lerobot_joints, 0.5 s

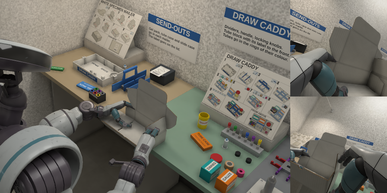R joints 17 13 -14 125 14 -30 10, 653 -55 937, 67 38 -64, 66 10 75, 98, tips 21 -1 153, 30 118 154, 6 117 154. L joints 36 23 -8 87 101 -38 -22, 786 162 879, 25 -89 -39, -89 -5 -46, 59, tips 28 -19 150, 30 -98 155, 6 -98 155. Torso joints 487. Base. Camera -224 -779 1963, 63 54 -56, 69 -72 7
{"right_j1.pos": 17.1, "right_j2.pos": 13.2, "right_j3.pos": -14.0, "right_j4.pos": 125.0, "right_j5.pos": 13.8, "right_j6.pos": -29.9, "right_j7.pos": 9.9, "right_grip.pos": 82, "right_thumb_x.pos": 21.1, "right_thumb_y.pos": -0.9, "right_thumb_z.pos": 153.2, "right_index_x.pos": 30.1, "right_index_y.pos": 117.7, "right_index_z.pos": 154.1, "right_middle_x.pos": 5.7, "right_middle_y.pos": 117.1, "right_middle_z.pos": 154.3, "left_j1.pos": 35.6, "left_j2.pos": 22.8, "left_j3.pos": -7.6, "left_j4.pos": 86.6, "left_j5.pos": 101.1, "left_j6.pos": -38.2, "left_j7.pos": -22.2, "left_grip.pos": 49, "left_thumb_x.pos": 27.7, "left_thumb_y.pos": -19.3, "left_thumb_z.pos": 150.3, "left_index_x.pos": 30.3, "left_index_y.pos": -98.3, "left_index_z.pos": 155.0, "left_middle_x.pos": 6.0, "left_middle_y.pos": -98.3, "left_middle_z.pos": 154.8, "t1.pos": 486.8, "forward.pos": 0.0, "left.pos": 0.0, "turn_left.pos": 0.0}

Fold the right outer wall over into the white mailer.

{"right_j1.pos": 20.3, "right_j2.pos": 14.1, "right_j3.pos": -18.6, "right_j4.pos": 123.1, "right_j5.pos": 11.9, "right_j6.pos": -30.2, "right_j7.pos": 14.7, "right_grip.pos": 72, "right_thumb_x.pos": 21.2, "right_thumb_y.pos": 5.7, "right_thumb_z.pos": 153.2, "right_index_x.pos": 30.1, "right_index_y.pos": 110.7, "right_index_z.pos": 154.6, "right_middle_x.pos": 5.7, "right_middle_y.pos": 110.1, "right_middle_z.pos": 154.3, "left_j1.pos": 35.5, "left_j2.pos": 21.8, "left_j3.pos": -7.0, "left_j4.pos": 85.9, "left_j5.pos": 101.9, "left_j6.pos": -38.6, "left_j7.pos": -25.0, "left_grip.pos": 52, "left_thumb_x.pos": 14.7, "left_thumb_y.pos": -14.8, "left_thumb_z.pos": 150.4, "left_index_x.pos": 29.3, "left_index_y.pos": -95.7, "left_index_z.pos": 154.0, "left_middle_x.pos": 6.0, "left_middle_y.pos": -98.2, "left_middle_z.pos": 154.8, "t1.pos": 486.0, "forward.pos": 0.1, "left.pos": 0.1, "turn_left.pos": 0.0}
